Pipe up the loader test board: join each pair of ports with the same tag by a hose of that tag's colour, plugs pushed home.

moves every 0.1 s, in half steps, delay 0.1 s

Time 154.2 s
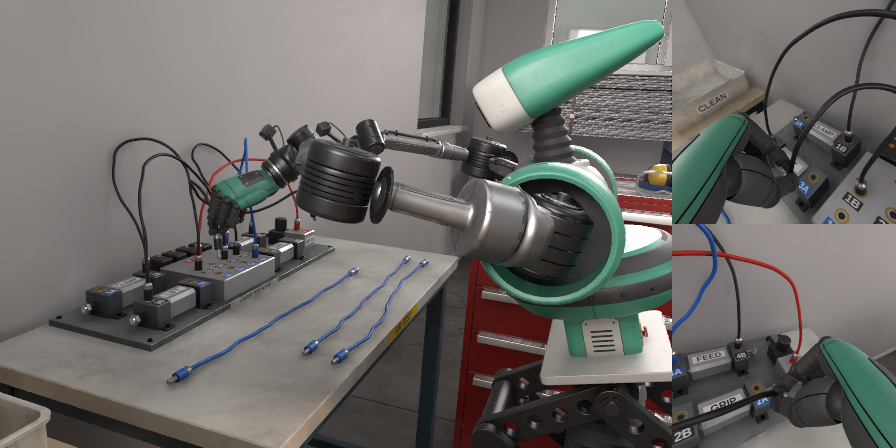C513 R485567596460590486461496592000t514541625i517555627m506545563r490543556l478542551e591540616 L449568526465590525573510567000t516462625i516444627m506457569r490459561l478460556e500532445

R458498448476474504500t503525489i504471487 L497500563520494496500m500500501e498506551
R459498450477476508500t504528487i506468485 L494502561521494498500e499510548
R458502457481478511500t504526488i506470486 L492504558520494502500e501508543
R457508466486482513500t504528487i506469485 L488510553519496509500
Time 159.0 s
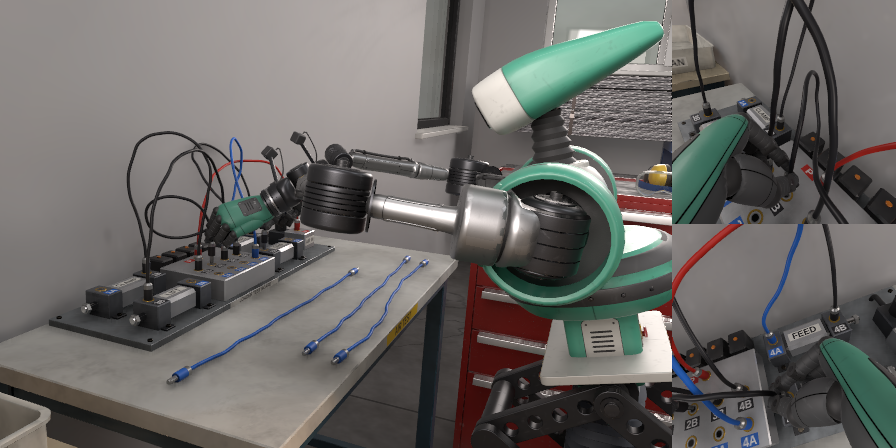C513 R464578582457567439443532576000t518540625i523553627m506545563r490543555l478542551e582552613 L441580549447574542569509572000t516462625i516444627m506457569r490459561l478460555e500542464

hold
L502500499
R501500502 L504502498
R501504502 L501504497e501494502
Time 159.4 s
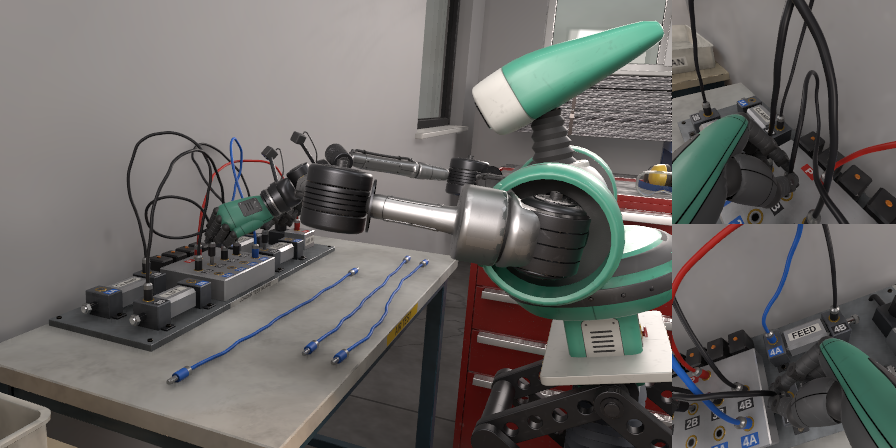C513 R464578582457567439443532576000t518540625i523553627m506545563r490543555l478542551e582552613 L441581549447574542569509572000t516462625i516444627m506457569r490459561l478460555e500542463

R500508500 L501508497
R502512499 L500510500
R502514499 L500514500
R500510500 Lm500499499
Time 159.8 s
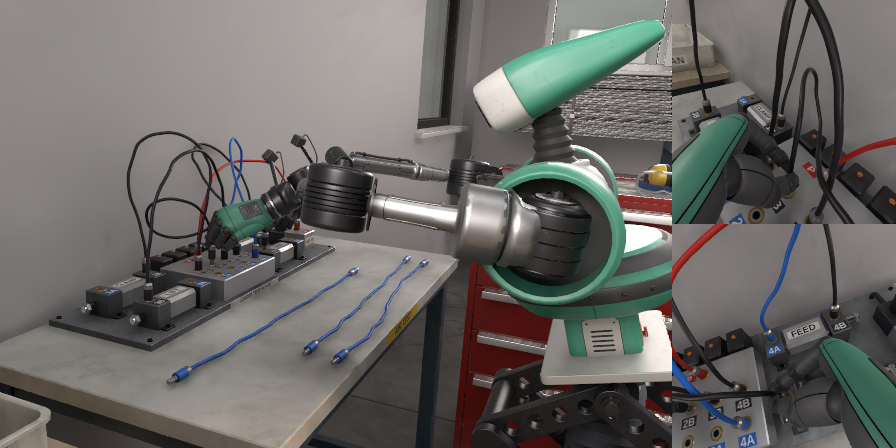C513 R465580582457567439443531576000t518540625i523553626m506545563r490543555l478542551e583552613 L442582549447574542569509572000t516462625i516444627m506457569r490459561l478460555e500542464

Rt499521492i497479491 L500510500497500499500
Rt499524490i497476489
Rt500526489i499473487 L499508503499500498500m500500501
Rt502529487i503469485 Lr500500501l501500501
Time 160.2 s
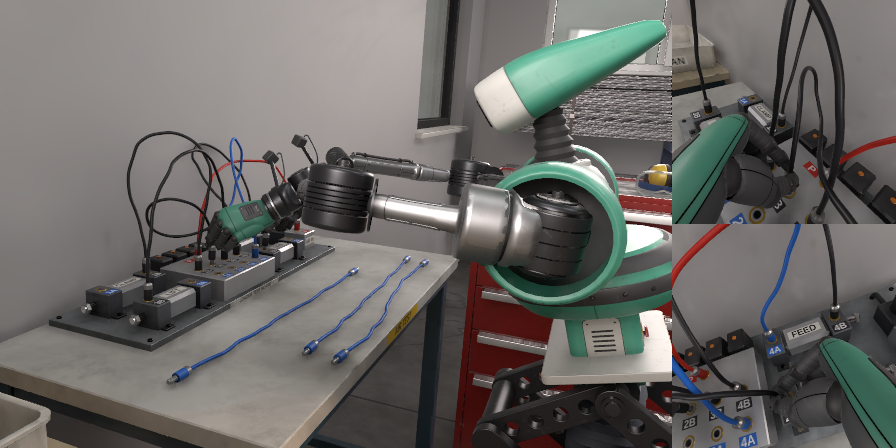C513 R464580582456566439442531576000t515541625i518554627m506545563r490543555l478542551e582553613 L442582549447574542569509572000t516462625i517444627m506456568r490459561l478460555e501542464

Rt503531485i504466482 Lm500501502
Rt504532484i505465481 L500508500
hold
R502510499506500498500
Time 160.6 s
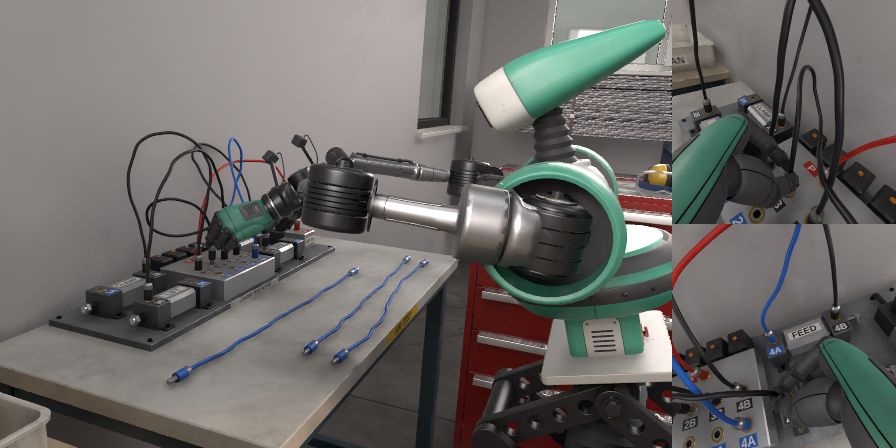C513 R464580582456566439442531576000t515541625i518554627m506545563r490543555l478542551e582553613 L442582548447574542569509572000t516462625i517444627m506457570r490459562l479460556e500542464

R502510499514500503500 L498510501498500496500
R503510501520500506500
R503510501523500508500 L499510503
R500510500523500508500 L499510503497500497500
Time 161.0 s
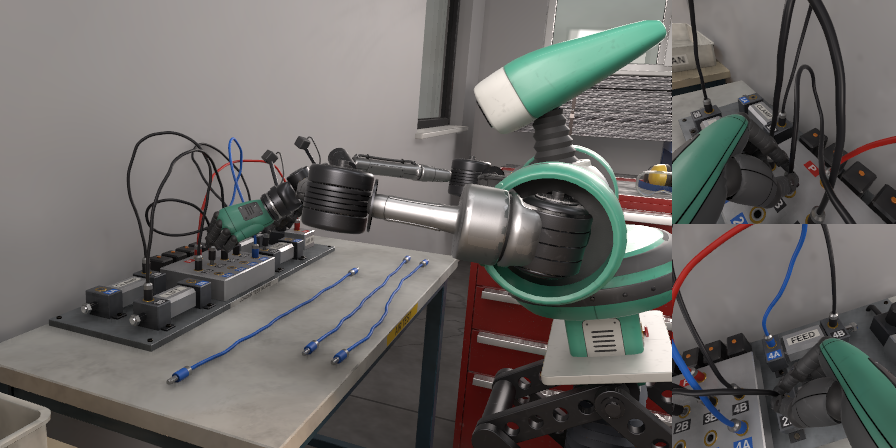C513 R465580583452571449441517579000t515541625i517554626m506545563r490543555l478542551e583552613 L442582548448574542569509572000t516462625i517444627m506457570r490459562l479460556e500542464

R500512500523500508500e501494502
R500512500522500506500 L499512503498500496500
R500510500523500508500 L497512503498500496500
R500514500516500506500t504530486i506467483 L496520502
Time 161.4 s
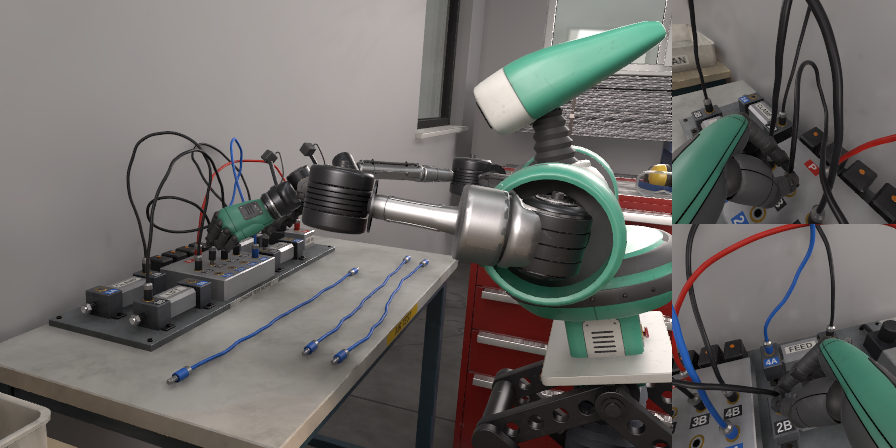C513 R465581583448576461440500580000t514541625i517554626m506545563r490543555l478542551e584552614 L442583549449576541569508572000t516462625i517444627m506457570r490459562l479460556e501542464

R499526503507500501500t503524489i504473487m500500501r500500501 L498530501
R499540503t502519493i503478491m500500502r500499502l500500501 L498540501
R499558503t502513495i502484494m500499503r500499503l501499502 L498556501
R497564503t501512496i501485495m500499503r500499503l501499503 L496562502e500518504
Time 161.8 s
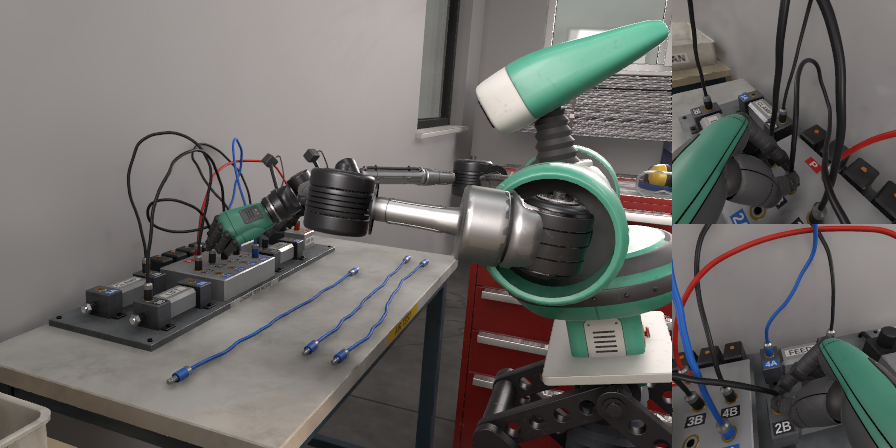C513 R465582583445575463440495580000t515541625i518555627m506545565r490542557l478542552e584553614 L442585548448575541569509572000t519462624i517443627m506457570r490459562l479460556e500545464

R495564504t501513496i501484494m500499503r500499503 L493558505
R498558505t501514495i501482493 L493552505
Rt501515495i501481493 L488530507
R500548504t502516494i502480492 L489506509498500496500t498489497i502515496
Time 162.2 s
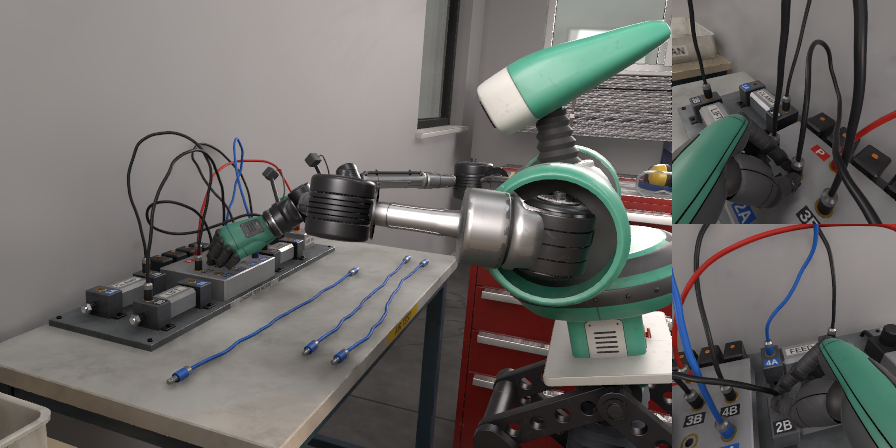C513 R464583583444574463440494580000t514541625i516555626m506544567r490541560l479541554e584554614 L443591548448575541569509572000t518462625i516443627m506457570r490459562l479460556e500546465

R502534506t503518494i504479492 L489492509t498487496i503516495m500500499
R500520504t503519493i504478491 L491478508
R500508504t503520492i504477490r500500499e497488499 L492468508t501484495i503518494r500500499l500500499
R502500506t503521492i504476490m500500499 L494464507
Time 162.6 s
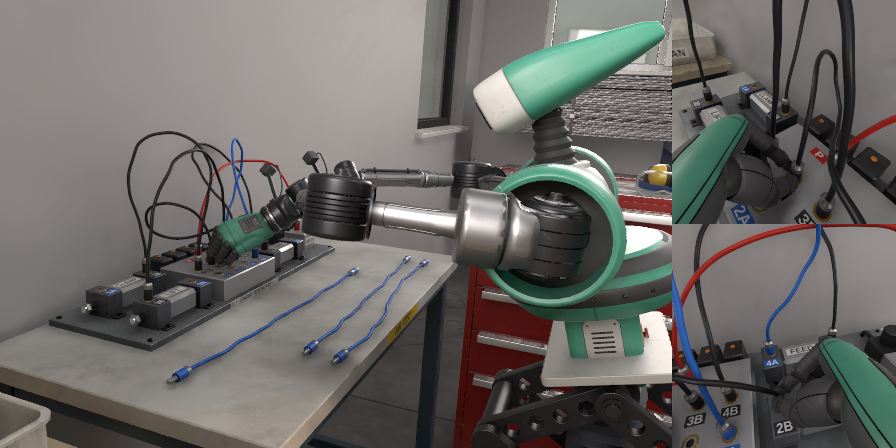C513 R464583583446576463440496580000t514541625i516555626m506544567r490541560l479541554e584553614 L442587548450577539569508572000t511458623i516446626m506457569r490459562l479460556e500545465

R502494506 L497470508t505487495i502517493m500499499r500500498
R502494506t502518493i503479491 L497480508501502502500
R502496504i503477491 L499492507t506495499i501508497
R502496504t502520492i502476490 Li501507498m500500501r500500501
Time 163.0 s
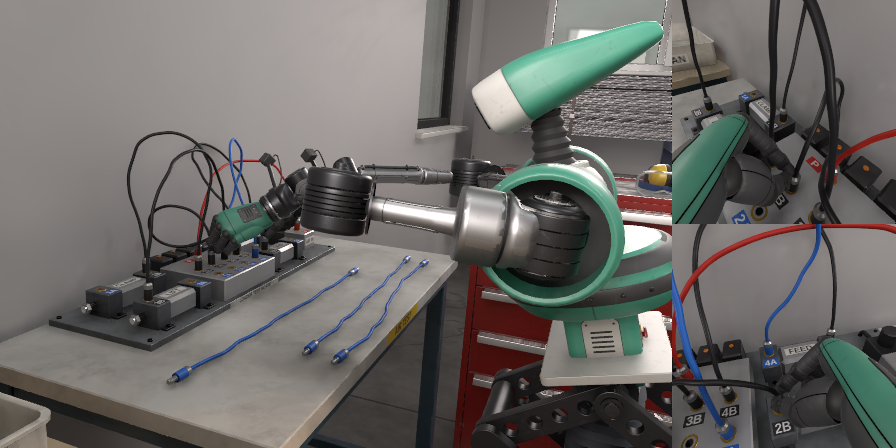C513 R464582583447577463440497580000t514540625i517555627m506544567r490541559l479541554e584552614 L442584548450577540569508571000t510457623i517449625m506456568r490459560l479460555e500543464

Rt503521491i503475489 Ll500500501
Rt503523491i504474489l500500499
Rt503524490i504473488m500501499r499501499 Lt505493498i502509497r500500501
Rt503525489i504472487 Lt505492497i502510496
Rt504526489i505471487 Lt505490497i502511496
Rt504527488i505470486m500500499r500500499 Lt504492498i501509497r500500499
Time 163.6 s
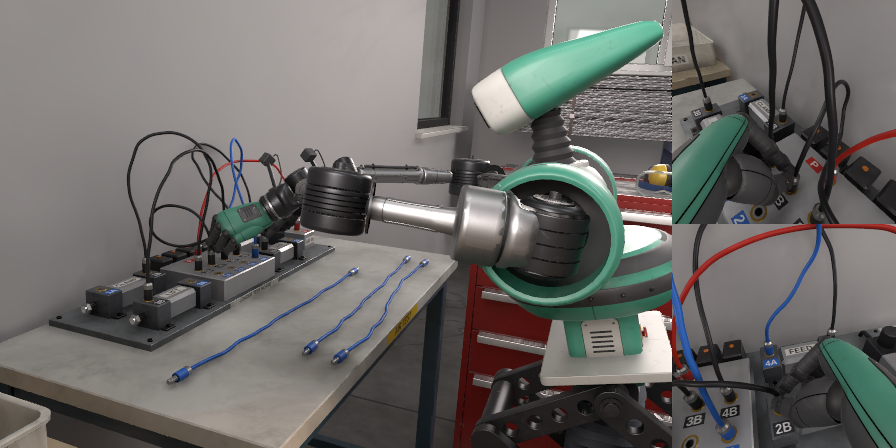C513 R464582583447577463440497580000t514540625i516554626m506545566r490542559l478541553e584552614 L442584548450577540569508571000t511458623i517449626m506456569r490459562l478460556e501543464

Rt504528487i506469485l500500499 Lt504494498i501508497
Rt504529486 Lr500501500
Rt504530486i506468484m500500499r500501499l500501499 Lt505492498i502509497r500500501
Rt505531485i507467483r500501499 Lt505489497i502510496
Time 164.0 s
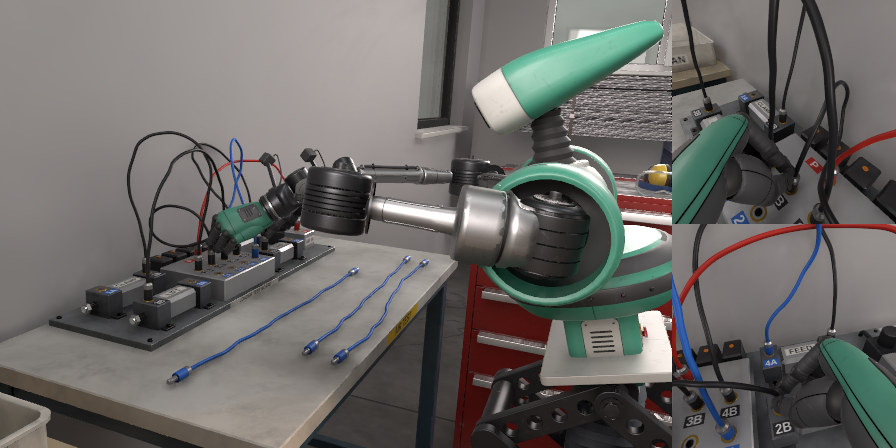C513 R464582583447577463440497580000t514541625i516554626m506544565r490542557l478541552e584552614 L441584548450577540569508571000t511458624i517450625m506456569r490459562l478460556e500543464

Rt505532484i507466482m500500499 Lt505488497i502511496r500499500
Ri507465481r500500499l500500499 Lt504492498i501509497
Rt504528486i506469484l501500500 Lt504495499i500507498l501500500
Rt503512494i503486493m500499504r500499502l501498502 Lt504504500i499497500m500500502r500501501l501500501
Rt501492499i499506498m500500506r500499504l501497505 Lt504513500i498487500m500500504r500501503l501501503
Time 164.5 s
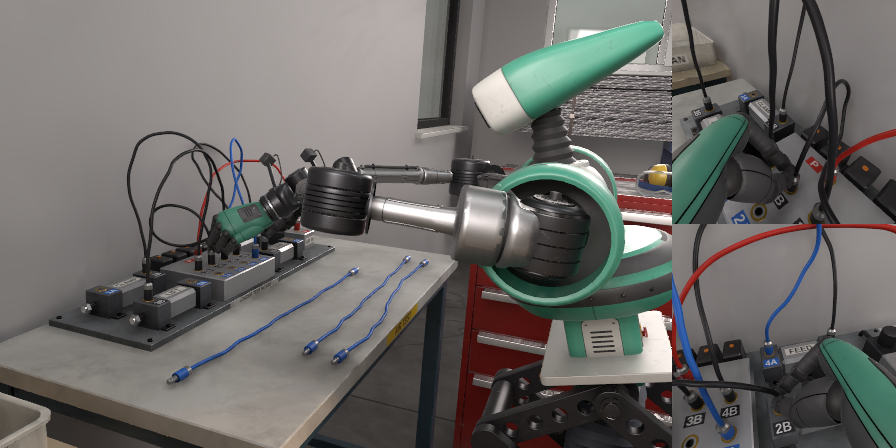C513 R464582583447577463440497580000t514540624i517554626m506544565r490542557l478541552e584552614 L442584548450577540569508571000t511458624i517449626m506456570r490459562l479460556e501543464

Rt501485500i498513499m500500506r500498508l500499504 Lt504516501i499484500m500500505r500502503
Rt500483501i497515499m500500506l500499503 Lt502514500i499483499r500500502l500500502
Rt500488501m500499504r500499505l500500502 Lt500507500i499491499r500500502l500500501
Rt500496500i499504500m500499503 Li499497500
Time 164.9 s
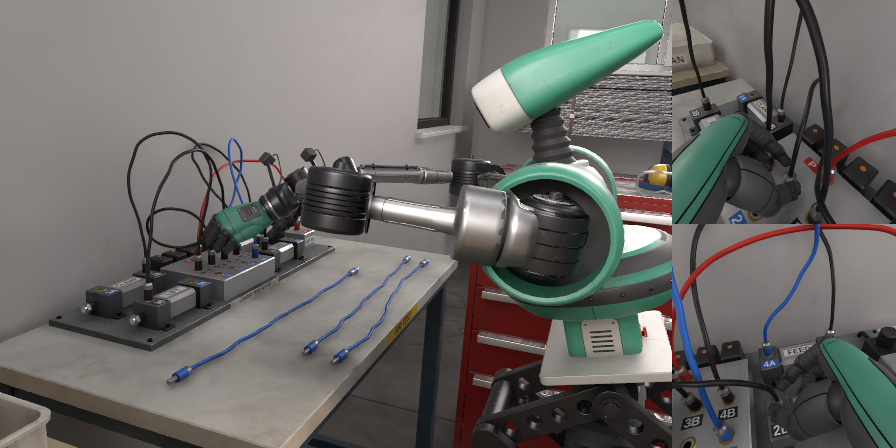C513 R465582584447577463440497580014t515527624i515567625m506544572r490540564l478539556e584552614 L442584549450577540570508571014t515473624i516433625m506456574r490460565l479461559e501543465

Rt500501500i500500501m500500502l501500502
R503498501 L503498497
R509492505t500501500l501500502 L508492492i500501500
R518484507502500499500 L519484488497500499500
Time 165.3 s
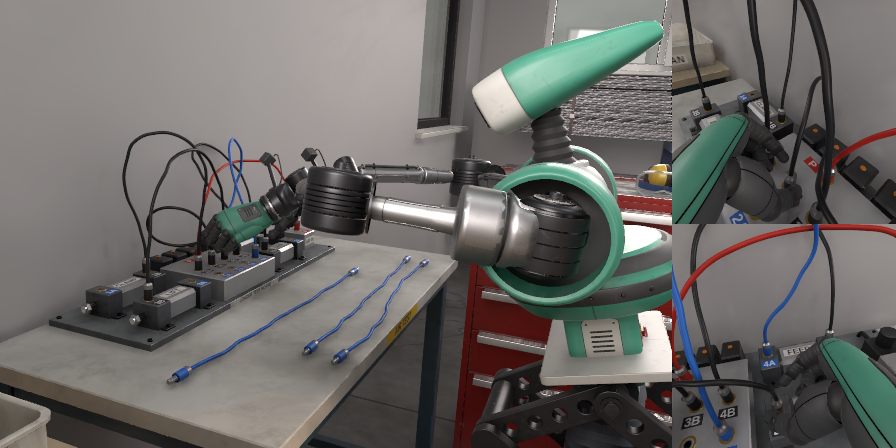C513 R465581584447577463440497580015t515526624i515569626m506543574r490540566l479539559e585551614 L442584548450577540570508571016t515474624i515431625m506456575r490460566l479461559e500543464

R530476509505498496500l500500501 L532478479495504498500e497480477
R543470503509496492500 L548472470488508497500e497472464
R554466498515496489500 L560466463481510495500e499468463
R557466491520494485500 L564466457475512493500e501466462
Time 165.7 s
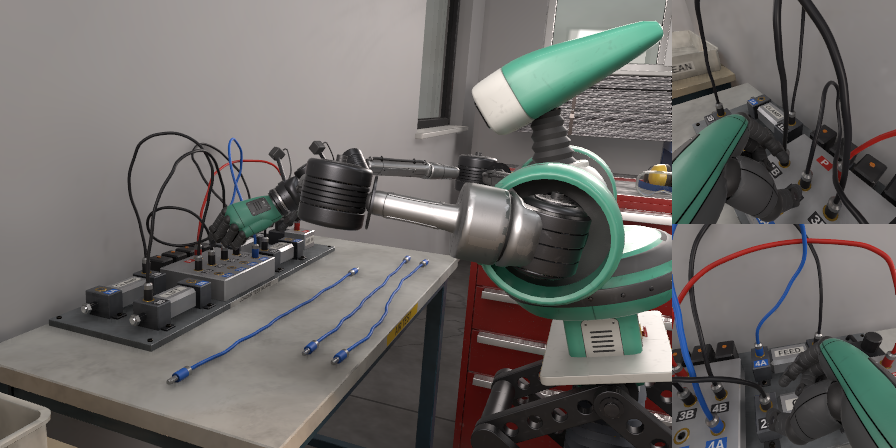C513 R472576585451581467439496579015t515526624i515569626m506543574r490540566l479539559e590548617 L450579543452580537572512568015t515474624i515432625m506456575r490460566l479461559e500537457

R555472487523494482500 L558472453471516493500
R548480486524494479500 L543480449468518492500
R538490488525492478500 L526488445466518491500
R530496489525492478500 L509496441466518491500
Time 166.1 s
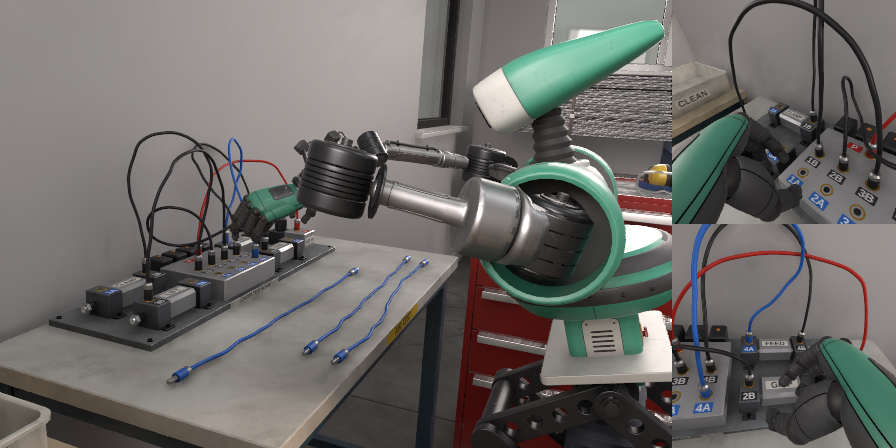C513 R484571583464591479435491575015t515526624i515569626m506543574r490540566l479539559e592543617 L461574532460588524581522555015t515474624i515432625m506456575r490460566l479461559e500532448

R525502492524492479500 L497502438468518492500
R519504494524492479500e483478490 L490504437468518492500e507486451
R519508494525492478500 L488506438468518492500e510484457
R520506496525494478500 L489504439468518492500
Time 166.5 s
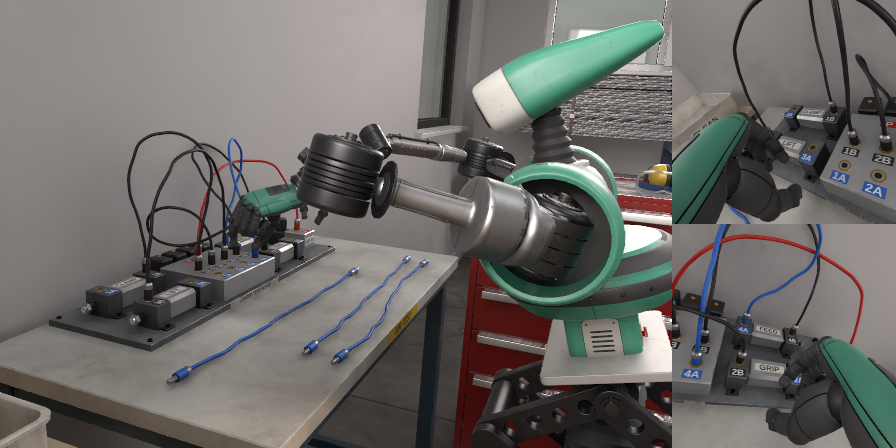C513 R491573582482598497428489569015t515526624i515569626m506543574r490540566l479539559e588539615 L460575516468594504589529535015t515474624i515432625m506456575r490460566l479461559e502529437

R519508494524494479500 L491506439468518492500
R519506494524492481500 L490506437468518492500
R520508496524492481500 L490506437466516493500
R519508494524494479500 L491506439466516493500
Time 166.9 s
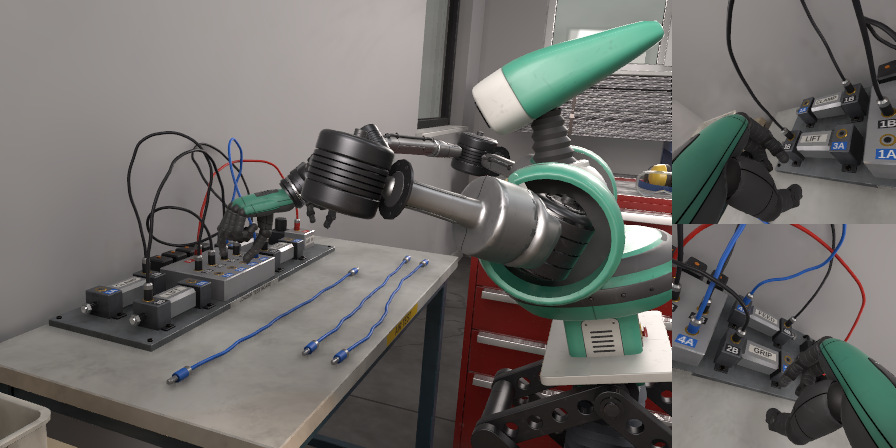C513 R495574582495599513424488563015t515526624i515569626m506543574r490540566l479539559e584536612 L458576504472595487594530517015t515474624i515432625m506456575r490460566l479461559e504529427

R519508494524494479500 L489506439469518494500e517494458
R521510493524492481500 L490508437469518494500
R521514493524492481500e480486485 L492512436468518492500
R522520495525494478500e477486482 L493520438468518492500
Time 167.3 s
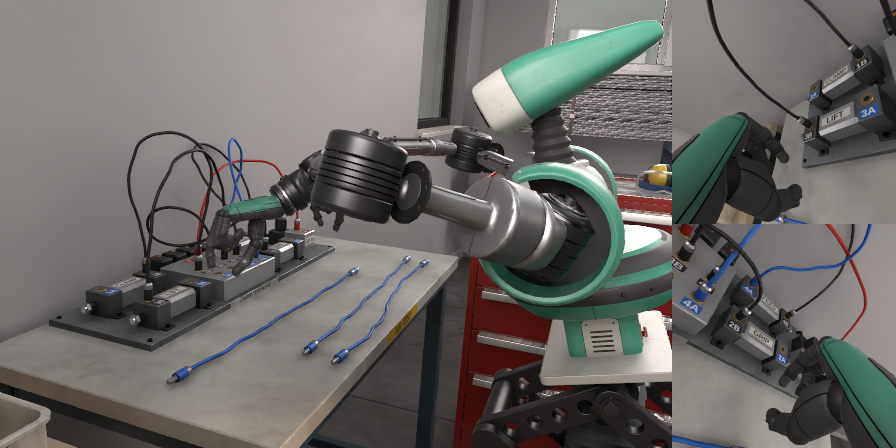C513 R500577581510594532418489557015t515526624i515569626m506543574r490540566l479539559e579534609 L455578487473590466596526495015t515474624i515432625m506456575r490460566l479461559e507529418

R522524495525494478500 L491524439468518492500
R523526492524492481500 L493526438468518492500
R525530491524492481500e480492485 L494530437468518492500
R524530494524494479500e478484479 L494530435469518494500
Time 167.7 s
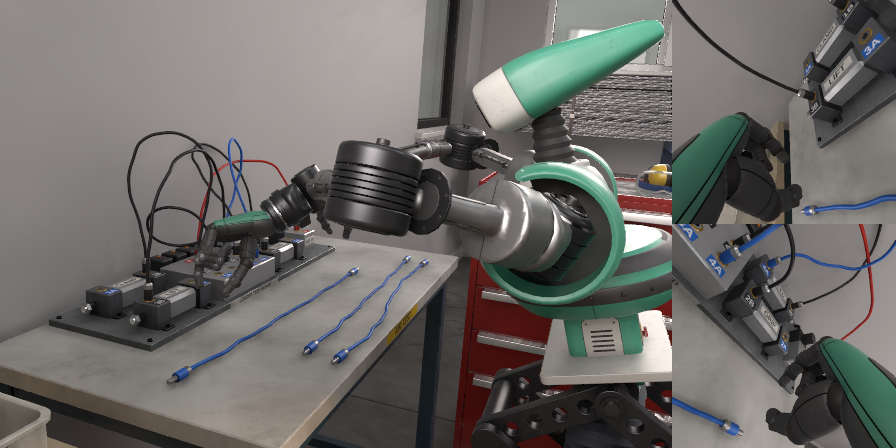C513 R505582580521585548414492551015t515526624i515569626m506543574r490540566l479539559e574532606 L453583475473582451596519479015t515474624i515432625m506456575r490460566l479461559e511532410

R524530494524494479500e475476472 L494532435469518494500
R521534493523494482500e477472471 L494534441469516494500
R517540495521494482500e472482466 L494540450472516495500e514530472
R512540497518494486500e473482468 L493540464476514495500e510538478
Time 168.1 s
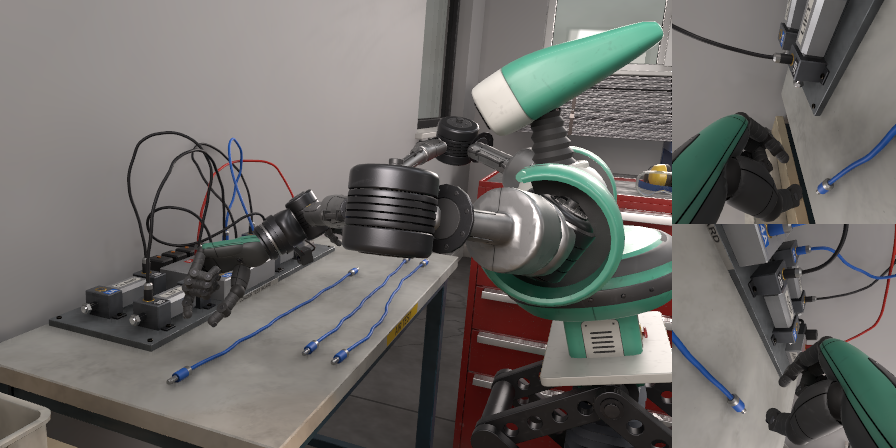C513 R510589579531570564411497546015t515526624i515569626m506543574r490540566l479539559e569527599 L451590460468569435592507461015t515474624i515432625m506456575r490460566l479461559e515537402

R506544499512496488500e475494472 L496544476482510495500e501532493
R500536500508498492500e480502480 L495534489488506498500
R498526501505498496500e487510490 L497524497
R500514500 L498514501497502499500
